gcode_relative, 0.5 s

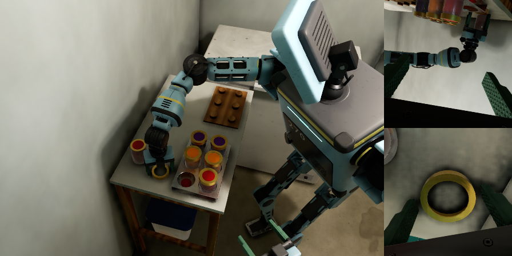R 589 -243 21, 1 -1 -100, -98 19 -1, 86. L 443 198 194, 2 -98 -20, 100 2 0, 100. Base. Camera 777 439 1054, -29 -60 -74, -90 43 1

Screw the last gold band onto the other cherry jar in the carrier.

T1 G91 G1 X0.1 Y-0.2 Z-6.5 A0.0 B0.0 C-0.5 S57.9
